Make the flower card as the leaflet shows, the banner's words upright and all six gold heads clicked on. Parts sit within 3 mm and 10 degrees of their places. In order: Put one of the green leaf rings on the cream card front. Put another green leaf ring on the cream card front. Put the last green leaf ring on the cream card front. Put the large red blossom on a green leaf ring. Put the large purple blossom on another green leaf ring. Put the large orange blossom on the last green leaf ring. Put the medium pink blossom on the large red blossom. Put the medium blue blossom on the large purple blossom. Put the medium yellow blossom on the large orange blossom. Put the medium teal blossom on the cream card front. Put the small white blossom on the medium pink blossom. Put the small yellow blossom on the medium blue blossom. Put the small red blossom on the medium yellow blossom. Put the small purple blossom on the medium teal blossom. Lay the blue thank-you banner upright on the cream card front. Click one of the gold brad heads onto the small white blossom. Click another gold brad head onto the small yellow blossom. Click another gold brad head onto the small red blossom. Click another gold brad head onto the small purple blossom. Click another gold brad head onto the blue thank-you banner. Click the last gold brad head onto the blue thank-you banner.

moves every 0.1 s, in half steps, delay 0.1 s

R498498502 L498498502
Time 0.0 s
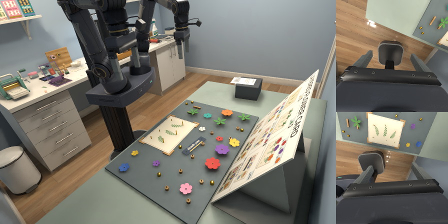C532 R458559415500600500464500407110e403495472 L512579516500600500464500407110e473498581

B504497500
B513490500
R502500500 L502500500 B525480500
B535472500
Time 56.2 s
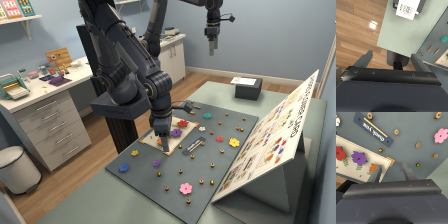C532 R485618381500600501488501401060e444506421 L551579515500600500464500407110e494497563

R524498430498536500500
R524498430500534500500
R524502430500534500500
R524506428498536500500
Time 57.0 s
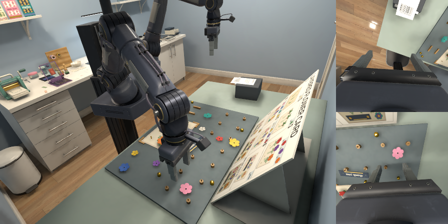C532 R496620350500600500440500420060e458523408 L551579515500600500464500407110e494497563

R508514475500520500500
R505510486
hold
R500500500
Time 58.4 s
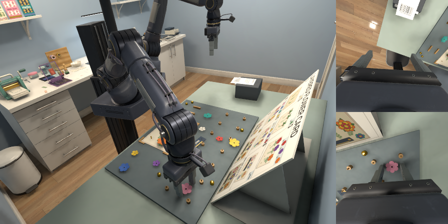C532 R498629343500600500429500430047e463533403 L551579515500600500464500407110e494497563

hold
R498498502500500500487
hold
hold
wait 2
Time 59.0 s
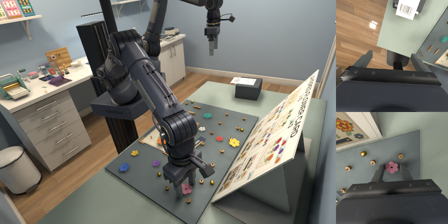C532 R498630343500600500429500430038e463534403 L551579515500600500464500407110e494497563

hold
R500494504
R500476504
R499458508
R499452530500492498500
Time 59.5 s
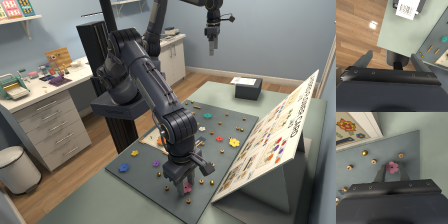C532 R498627344500600500429500430035e463533404 L551579514500600500464500407110e494497563

R499460560500486500500
R500464586500482500500
R501472600500484500500
R501480606500484500500
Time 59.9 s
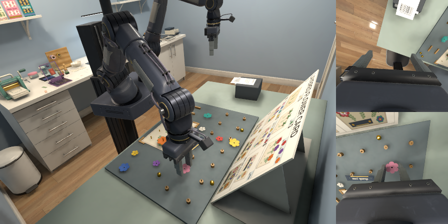C532 R498619357500600500436500423035e460522410 L551579515500600500464500407110e494497563

R500486608500484500500
R500488610500482500500
R500492610500482500500
R500496610502482502500
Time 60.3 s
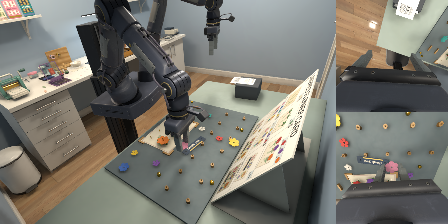C532 R499617379501600499446500416035e455510421 L551579515500600500464500407110e494497563

R500498610502482502500
R500500610500484500500
R500504608500484500500
R500508610502482500500
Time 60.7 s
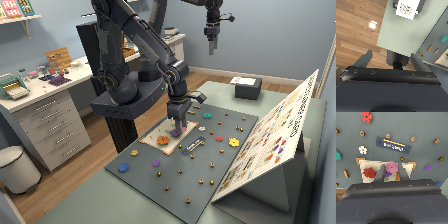C532 R499617402500600499456499410035e451503429 L551579515500600500464500407110e494497563

R501512604502482500500e507486535
R499514584500484500500
R499514560500484500500
R501512536
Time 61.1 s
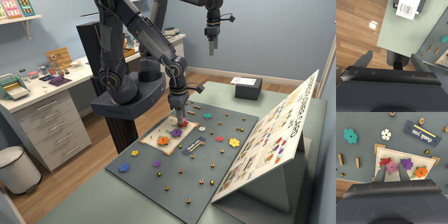C532 R500620421500600499468499405035e452500436 L551579515500600500464500407110e494497563

R500508518
R499504508
R498502504
hold
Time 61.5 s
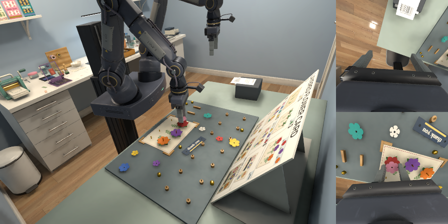C532 R500621425500600500471500404035e454500437 L551579515500600500464500407110e494497563

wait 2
R498500500
R498504500
R498508500
R498510500
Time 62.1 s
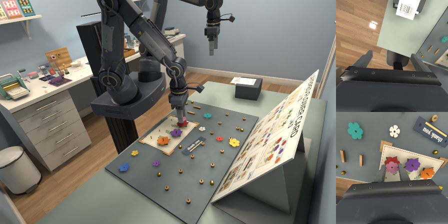C532 R500622424500600500471500404035e454501437 L551579515500600500464500407110e494497563

R498512500
R498512502
R498512502
R498510502
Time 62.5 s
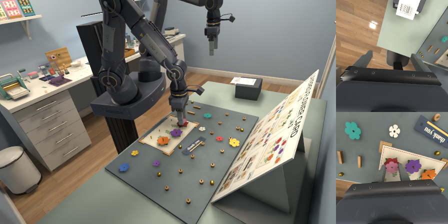C532 R500624424500600500471500404035e456502437 L551579515500600500464500407110e494497563

R498510502
R498506502
hold
hold
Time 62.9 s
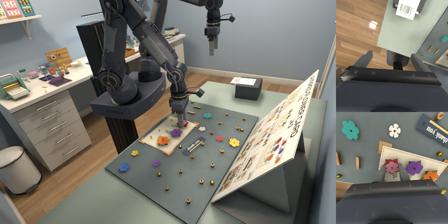C532 R500627424500600500471500404035e458503436 L551579515500600500464500407110e494497563

R498498502500500500512
hold
hold
hold
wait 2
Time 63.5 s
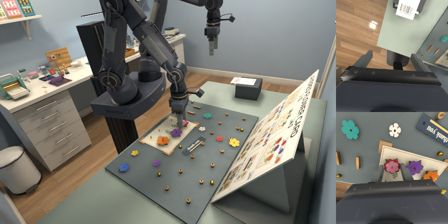C532 R500627425500600500471500404047e458503437 L551579515500600500464500407110e494497563

hold
R498486500
R494474497
R478468480500496500500
R459470460500492500500
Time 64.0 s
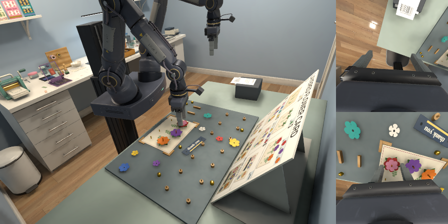C532 R499623424500600500471500404047e455501437 L551579515500600500464500407110e494497563

R441474443500490500500
R432480434500490500500
R424486429500488500500
R424490427500488500500
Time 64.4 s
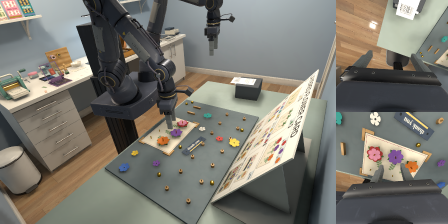C532 R487619412500600500478500402047e444499433 L551579515500600500464500407110e494497563

R426492429500490500500
R426494427500490502500
R426498427498490502500
R426500429498490500500
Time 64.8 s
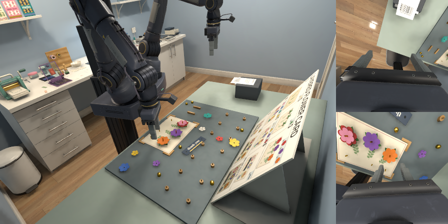C532 R471617397500600501486501401047e434498430 L551579515500600500464500407110e494497563

R426504427498490500500
R424506427500490500500
R426510429500490500500
R430514433500490500500
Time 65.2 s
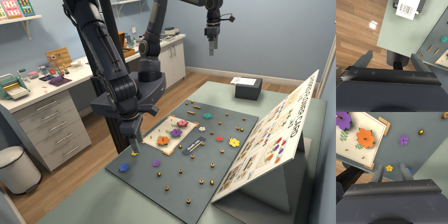C532 R456619381500600500493500400047e430500426 L551579515500600500464500407110e494497563

R442516447498490502500
R459516462498490502500
R478514480
R487510489
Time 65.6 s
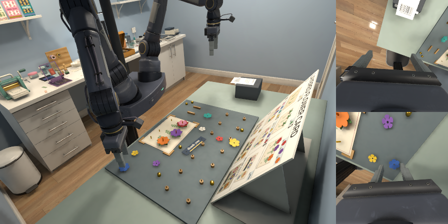C532 R445622371500600500500500400047e430503420 L551579515500600500464500407110e494497563

R492504495
hold
R500498502
hold
hold
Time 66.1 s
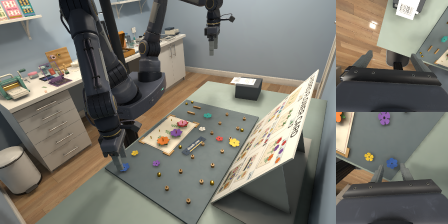C532 R444623370500600500500500400047e430505418 L551579515500600500464500407110e494497563

hold
R500510502
R500522500
R500526500
R500524500
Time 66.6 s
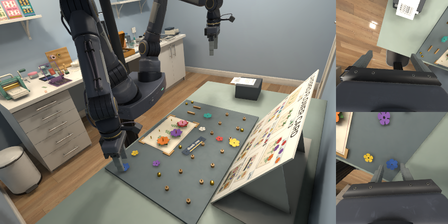C532 R444626370500600500500500400047e431506417 L551579515500600500464500407110e494497563

R498516502
R498510504
hold
hold
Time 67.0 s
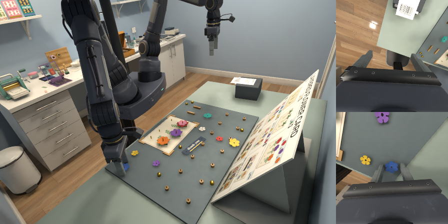C532 R444630370500600500500500400047e432508415 L551579515500600500464500407110e494497563

hold
R500498502500500498486
hold
hold
hold
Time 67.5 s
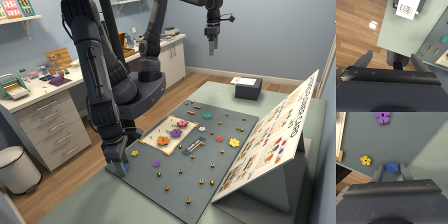C532 R444630370501600500500500400047e432508414 L551579515500600500464500407110e494497563

hold
hold
R498486502
R498466502
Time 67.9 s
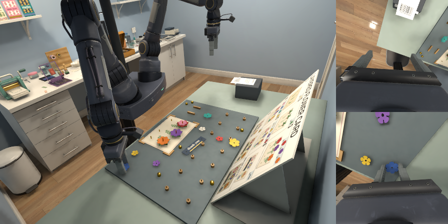C532 R445630370501600500500500400035e432508414 L551579515500600500464500407110e494497563

R509454509500504500500
R528454525500508500500
R546462542500510502500
R559470555500510500500
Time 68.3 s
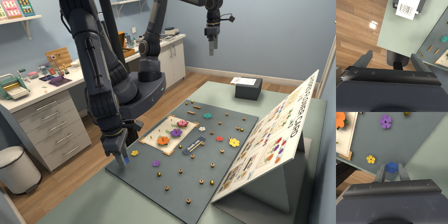C532 R447622372501600500497500400035e430504420 L551579515500600500464500407110e494497563

R567476560500510500500
R569484562500512500500
R573488565500512500500
R573492565500512500500
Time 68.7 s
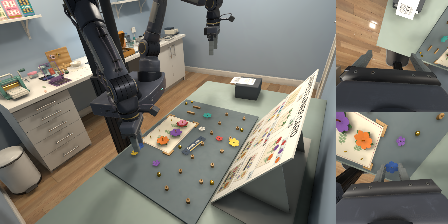C532 R461617383500600500489500401035e431500426 L551579515500600500464500407110e494497563

R573496565502510500500
R571500565502510500500
R571506563500510498500
R575510565500512498500
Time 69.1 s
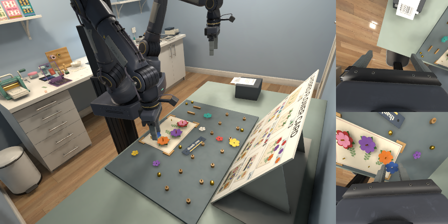C532 R476617396499600500482500402035e436499429 L551579515500600500464500407110e494497563

R563512558500512500500
R550514545500512500500e547506514
R530514529500508498500e535506511
R517512518
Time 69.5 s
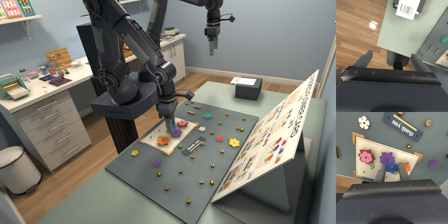C532 R489619407499600500473500404035e445500431 L551579515500600500464500407110e494497563

R507508509
hold
hold
hold
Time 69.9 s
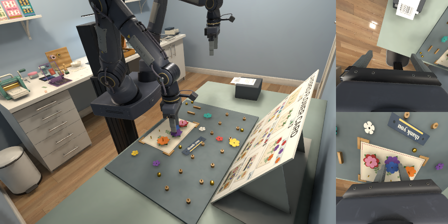C532 R492621410500600500472500404035e449501432 L551579515500600500464500407110e494497563

hold
hold
R498502500
R500506500
R500510500500498500500
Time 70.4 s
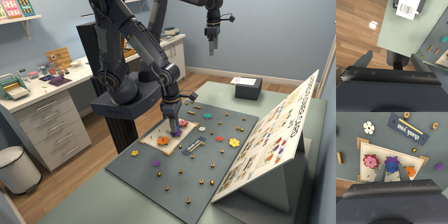C532 R492622409500600500472500404035e449501432 L551579515500600500464500407110e494497563

R500510500
R500510500
R500510502
R498510502
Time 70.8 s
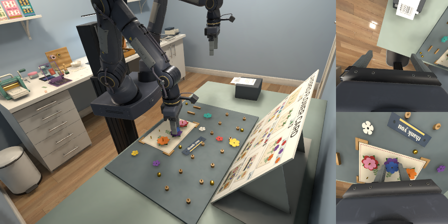C532 R493624409500600500473500404035e451502431 L551579515500600500464500407110e494497563

R498510502
R498510502
hold
R498502502
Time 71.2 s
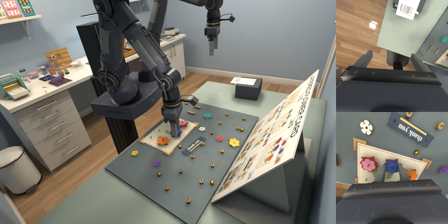C532 R493627409500600500473500404035e452503430 L551579515500600500464500407110e494497563

hold
hold
R498500502500500500512
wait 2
R498498500
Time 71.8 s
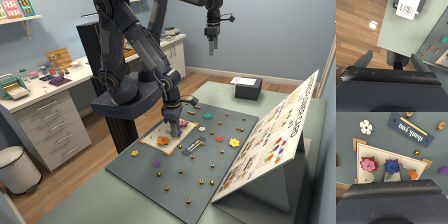C532 R492627409500600500473500404045e453503430 L551579515500600500464500407110e494497563

R498492500
R500478500
R514468495500506500500
R539464485500516500500
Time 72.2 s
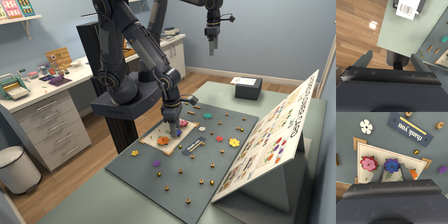C532 R492625409500600500473500404047e451503431 L551579515500600500464500407110e494497563

R566468476500524500500
R585474467500526500500
R596482464500528500500
R600488463500528500500
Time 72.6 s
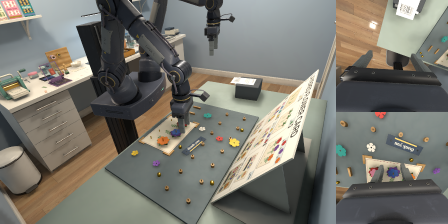C532 R504619405500600500459500409047e456504432 L551579515500600500464500407110e494497563

R598496465500526500500
R600500463500526500500
R600506463498528498500
R600512463498528498500
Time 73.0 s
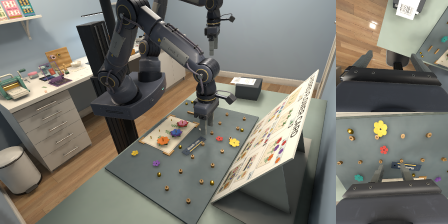C532 R525618396499600501442500418047e471514430 L551579515500600500464500407110e494497563

R583516467500526498500
R562518475500526498500
R537516485498520498500
R521514492498510500500
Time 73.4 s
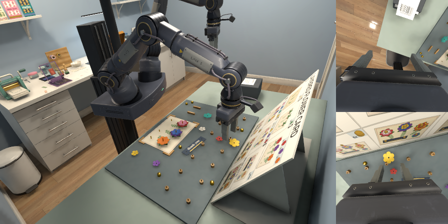C532 R543621390500600501427500431047e483528428 L551579515500600500464500407110e494497563

R510508497
hold
R500500500500500498500
hold
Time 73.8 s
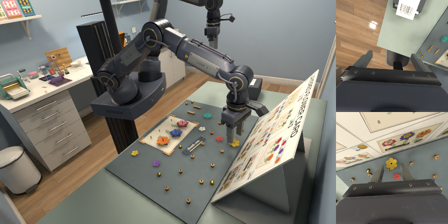C532 R546623388499600500424500435047e486532428 L551579515500600500464500407110e494497563

hold
R498498502
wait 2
R498498502502500500500
R496502504510494505500
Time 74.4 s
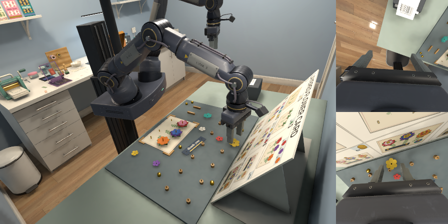C532 R546623388500600500424500435047e486532427 L551579515500600500464500407110e494497563

R495504506519488510500
R495508506525486510500
R494506503525488510500
R494508503516492505500
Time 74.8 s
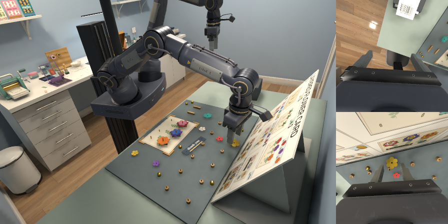C532 R546624389495599512429504430047e487539423 L551579515500600500464500407110e494497563

R495508506506496503500
R497508506
R498510504500500500500
R498512504
